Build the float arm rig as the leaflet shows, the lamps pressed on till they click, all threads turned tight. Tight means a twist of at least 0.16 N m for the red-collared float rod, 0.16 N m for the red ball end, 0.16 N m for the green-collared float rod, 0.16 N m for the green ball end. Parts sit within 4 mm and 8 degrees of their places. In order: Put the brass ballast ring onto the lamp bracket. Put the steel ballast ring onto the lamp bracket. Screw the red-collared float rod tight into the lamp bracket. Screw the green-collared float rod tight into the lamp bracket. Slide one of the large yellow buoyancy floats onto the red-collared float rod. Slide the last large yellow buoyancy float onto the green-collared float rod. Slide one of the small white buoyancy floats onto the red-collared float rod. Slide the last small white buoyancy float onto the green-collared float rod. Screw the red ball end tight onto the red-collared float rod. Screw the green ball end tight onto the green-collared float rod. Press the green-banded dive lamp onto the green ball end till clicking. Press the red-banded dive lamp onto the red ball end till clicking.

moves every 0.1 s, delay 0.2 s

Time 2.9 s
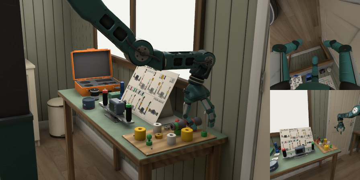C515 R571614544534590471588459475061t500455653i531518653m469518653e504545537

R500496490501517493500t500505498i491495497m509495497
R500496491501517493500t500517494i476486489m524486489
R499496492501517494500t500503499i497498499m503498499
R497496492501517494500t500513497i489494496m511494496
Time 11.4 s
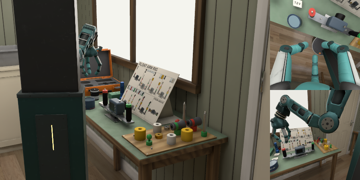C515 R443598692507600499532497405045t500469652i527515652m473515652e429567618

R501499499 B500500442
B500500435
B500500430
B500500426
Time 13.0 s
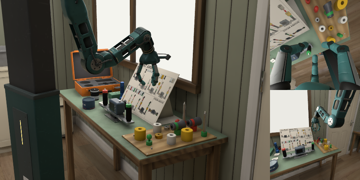C515 R523598637503600494449497414045t500469652i527515652m473515652e458567599

B500500448
R499500501 B500500455
B500500464
B500500472
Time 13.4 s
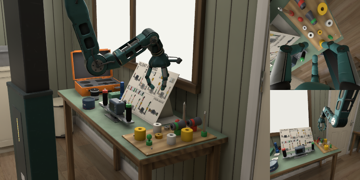C515 R532598619502600494435497424045t500469652i527515652m473515652e461567593

R500500501500499500500 B500500481
B500500490
hold
hold
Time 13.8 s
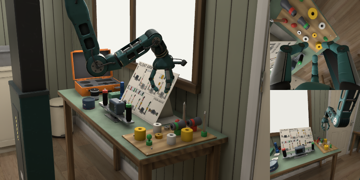C515 R535598611502600494430497429045t500469652i527515652m473515652e462567591

hold
R498511500 B500500500
R495523499
R491535498500501500500
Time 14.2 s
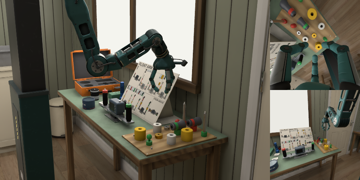C515 R534600610502600493430497429045t500469652i527515652m473515652e461567591

R489542498
R490539498
R493529498500501499500
R496515499
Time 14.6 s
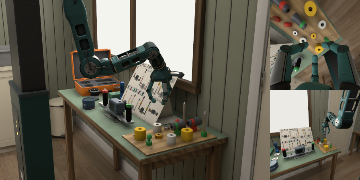C515 R531614610501600493429496430045t500469652i527515652m473515652e455568590

hold
hold
hold
R500502500
R500508500e501508500
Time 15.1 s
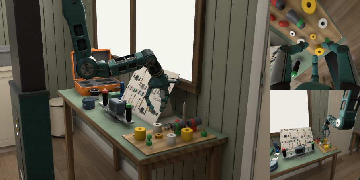C515 R529620609502600493428497430045t500469652i527515652m473515652e451569589

R500516500e501517500
R500523500e501522500
R501527500e500522500
R500525500e500522500
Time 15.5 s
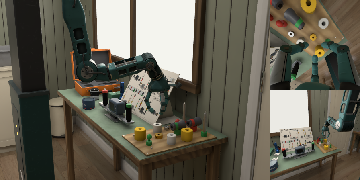C515 R529626609502600493428497430045t500469652i527515652m473515652e451575589

R500522500e500522500
R500520500e500521500
R500519500e501521500
R500513500e501520500
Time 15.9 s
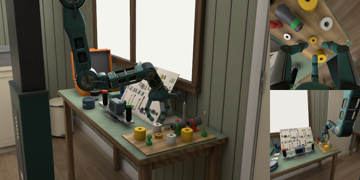C515 R530637609502600493428497430045t500469652i527515652m473515652e451584589

hold
hold
hold
hold
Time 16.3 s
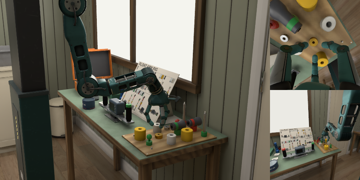C515 R530640609502600493428497430045t500469652i527515652m473515652e451589589

hold
R499511501
R499521502
R499527502
R500526501
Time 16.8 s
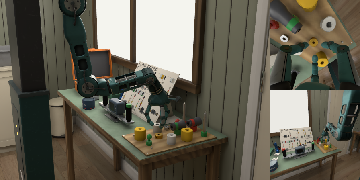C515 R529643610502600493428497430045t500469652i527515652m473515652e451589589

R500520500
R500514500500500500500
R500509500
R500506500
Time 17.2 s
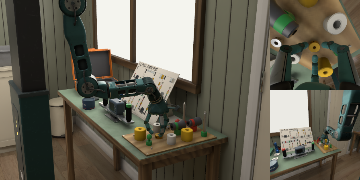C515 R529652610502600493428497430045t500469652i527515652m473515652e451589589

hold
R500501500
Rt500502500i498499500m502499500
Rt500508500i494496500m506496500
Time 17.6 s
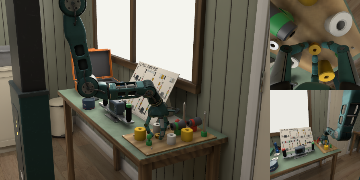C515 R529654610502600493428497430045t500469652i527515652m473515652e451589589

Rt500501500i499499500m501499500
Rt500505498i493496498m507496498
Rt500510496i488493495m512493495
Rt500512496i486492494m514492494
Rt500506498i492496497m507496497
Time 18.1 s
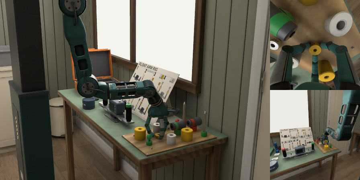C515 R529654610502600493428497430037t500473652i523513652m477513652e451589589

hold
Rt500506498
Ri492495497
Rt500507498m507496497
R500498500i491495496m508496497
R500489500
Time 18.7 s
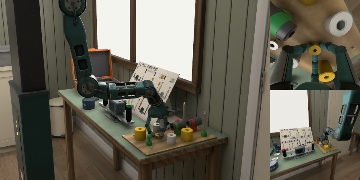C515 R529654610502600493428497430032t500476651i521512651m480512651e451589589

R499477502500499500500t500508497m508495497
R498463508499496500500i490494496
R495455515499492501500m509495496
R493458525499488501500t500509496i489493495m511494495
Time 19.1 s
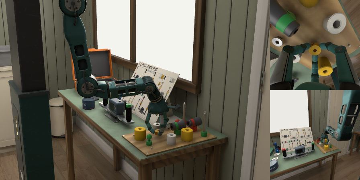C515 R529646611502600493430496428032t500476652i521512651m480512651e451589589

R490466533498484501500
R489475537498482501500
R490483538499482501500
R489488538499481501500
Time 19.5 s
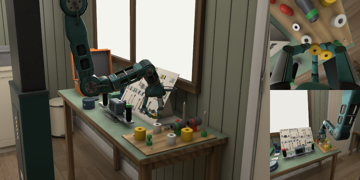C515 R525631624503600491447494415031t500476651i521512651m480512651e454588592

R488491538499481501500
R486494538499481501500
R485495538500482501500
R484496538500482500500
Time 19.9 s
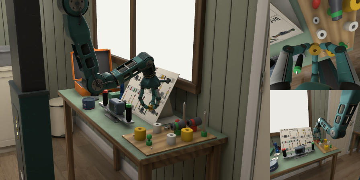C515 R521627638504599490469492405031t500476651i521512651m480512651e457587596

R482498538500481500500
R480498537500481501500
R478499536500482501500
R477499537501482500500
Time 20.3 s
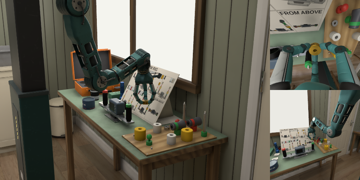C515 R513626656507599490500490400031t500476651i521512651m480512651e460586604

R475500537501481500500
R473501536501481501500
R471501535501481501500
R469501534501482501500
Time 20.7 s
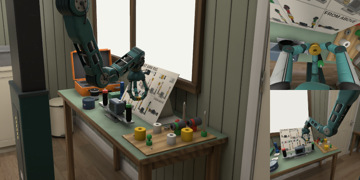C515 R502626672509599493527491404031t500476651i521512651m480512651e460584611

R467502533501482501500
R465503532502482501500
R462503532502481501500
R460503530502481502500
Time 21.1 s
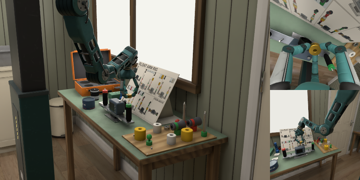C515 R488627687509599497552492415031t500476651i521512651m480512651e459582618

R459504528501482502500
R463504523501485501500
R468504517501487501500
R477503511501491502500
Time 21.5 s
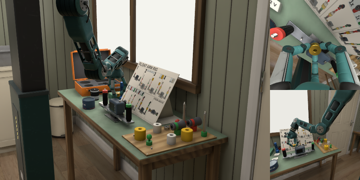C515 R472629699508600500572494431031t500476651i521512651m480512651e455579626

R485503507501495501500
R492502504501497501500
R496502502501498501500
R498500501
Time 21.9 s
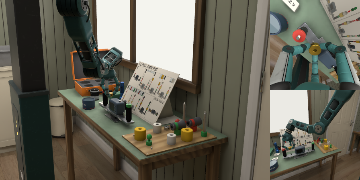C515 R464631703507600502579496438031t500476651i521512651m480512651e454578628

hold
hold
hold
R500508499
R500517498
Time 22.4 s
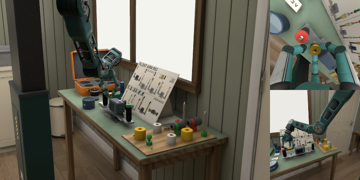C515 R464631703506600503579497439031t500476651i521512651m480512651e453578628

R500522498500499500500
R500522498
R500518499
R500512499
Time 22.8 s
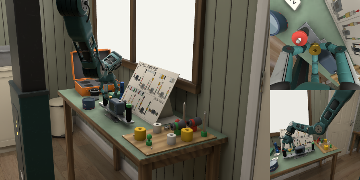C515 R464638702506600502580497440031t500476651i521512651m480512651e453578627

R500507500
R500504500
R500502500
hold
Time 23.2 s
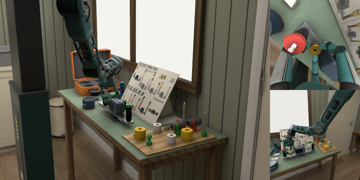C515 R464643702506600503580497440031t500476651i521512651m480512651e453578628

hold
R500505500
R500510500
R500510500
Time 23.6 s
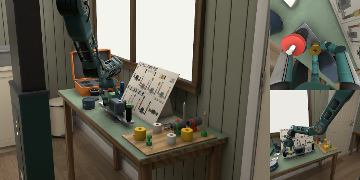C515 R464644702506600503580497440031t500476651i521512651m480512651e454578628

R500508500
R500505500
R500504500t500507498i492494497m508495497
Rt500502499i497498499m503498499
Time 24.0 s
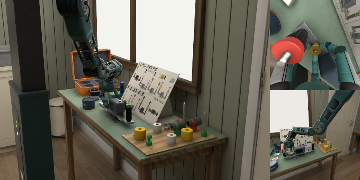C515 R464648702506600503580497440031t500476651i521512651m480512651e454578628

Rt500499500i501500500m499500500
Rt500499500i501501500m499501500
Rt500498500i501501500m498501500
Rt500497500i502501500m498501500
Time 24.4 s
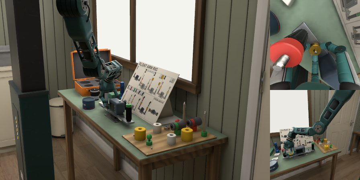C515 R464648702506600503580497440034t500475651i522513652m479512651e454577629

Rm498501500
Rt500497500m498501500
hold
Rt500497501
Rm498501501
hold
Rm498501501
R500499499
R500490499t500498501
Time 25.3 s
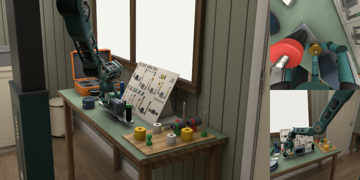C515 R464649702506600503580497440039t500472651i524514652m477513651e454578629

R500479500t500500501i499499500m499500501
R500468501m501499500
R501465499t500506499i493496498m507496498
R508471494500504499500t500510496i488493495m513492495
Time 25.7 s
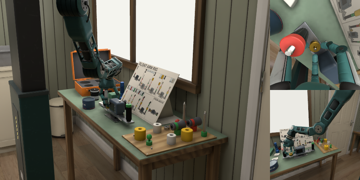C515 R464641702506600503580497440040t500471652i524514652m476514652e453578627

R516479488500508498500t500511496i487493495m513492495
R525484480501513497500t500497501i505503502m495503502
R530486474501516497500
R531488470501518497500t500493503i510506504
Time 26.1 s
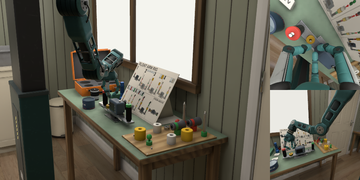C515 R470630697509600503573496431018t500480649i513508648m487508648e454581622

R530489470501518497500
R528490471500518497500
R526491471500519497500
R525492472500519498500
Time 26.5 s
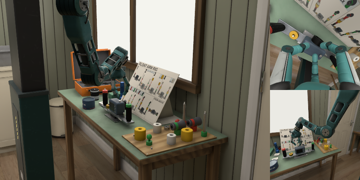C515 R483625685514599502552494415037t500473652i523513652m477513652e454585612

R524492473500518498500
R524492474500518498500
R523494474500519499500
R523495475501519499500
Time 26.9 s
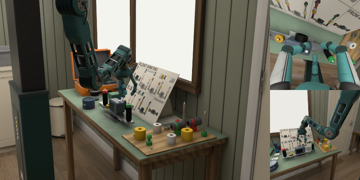C515 R493622673516599498527494404037t500473652i523513652m477513652e453587606

R523496476500518499500
R523496478500518499500
R523497479500518500500
R523499480500519500500
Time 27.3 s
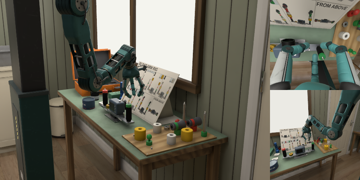C515 R503620662516599495499495400037t500473652i523513652m477513652e453587602

R524500480500519500500
R525501481500518500500
R526502482500518501500
R527504482500518501500
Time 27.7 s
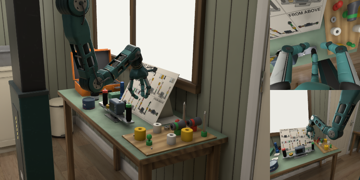C515 R513620653513599491472495404037t500473652i523513652m477513652e455587601

R529506482500519501500
R529508482500518501500
R530510482499518501500
R532514481499518501500
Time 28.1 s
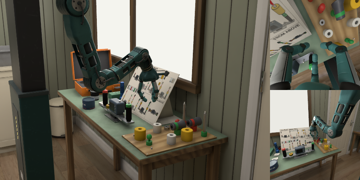C515 R525622646508599489447495415037t500473652i523513652m477513652e460586601

R533519482500518500500
R529524483500516500500
R523527486500512500500
R514524491500507500500
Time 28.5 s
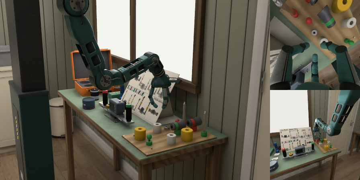C515 R538630638503599487427493432037t500473652i523513652m477513652e466584602

R507517496
R502512499499501499500
R500508500
R500504500
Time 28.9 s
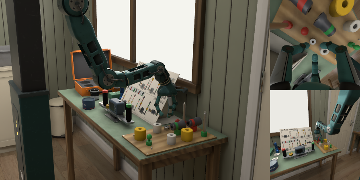C515 R542638635502599486423492437037t500473652i523513652m477513652e468583602

hold
hold
hold
R499511501501501500500
R499522501
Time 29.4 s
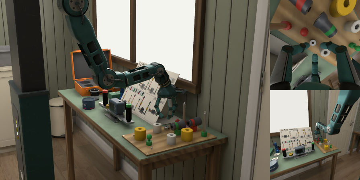C515 R542639635502599486423493437037t500473652i523513652m477513652e468583602

R499528501
R500527501
R500521500
R500514500
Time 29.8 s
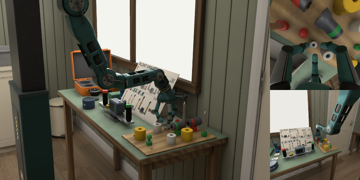C515 R541648635502599486422493437037t500473652i523513652m477513652e469583602

R500508500
R499506500
R500503500
R499503500
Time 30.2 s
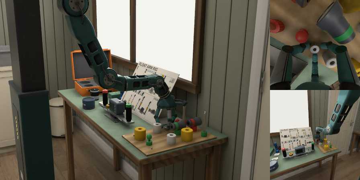C515 R541654635502599486422493437037t500473652i523513652m477513652e469583602

Rm500500501
Rt500502501i498499501m501499501
Rt500507501i494496501m506497501
Rt500503500i498499500m502499500
Rt500506498i493496497m507496497
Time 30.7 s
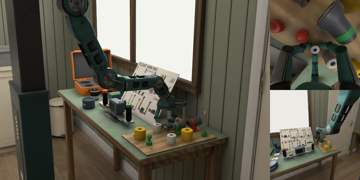C515 R542654636503599487422494437035t500474653i523513653m478513652e469583602

Rt500510496i487493494m513493495
Rt500512496i485491493m515492494
Rt500510496
hold
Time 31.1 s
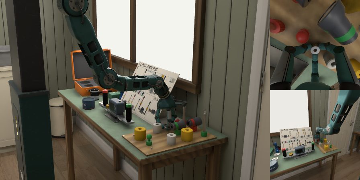C515 R542654636503599487422494437025t500480652i518510652m482510651e469583602

hold
R498491499
R496479500500498501500
R489466503501494500500t500508497i490494495m510494495
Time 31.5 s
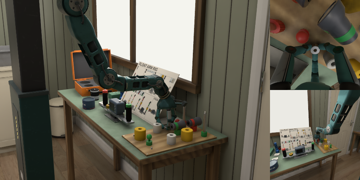C515 R541653636502599487422493437023t500480652i517510652m483510652e469583602

R478460504501490500500t500506498i492495497m508495496
R470461506500486500500t500507497i490494496m510494495
R466466507500483499500t500509496i489493494m511493494
R466472506500481499500t500510496i487492494m512493494
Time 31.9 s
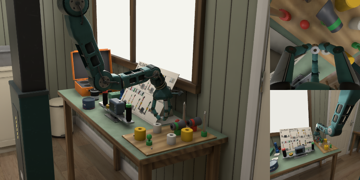C515 R533638637504599488431494427024t500480652i518510652m483510652e461586599

R468476505500481500500
R470480505500481500500
R472482505500481499500
R474484505500481499500
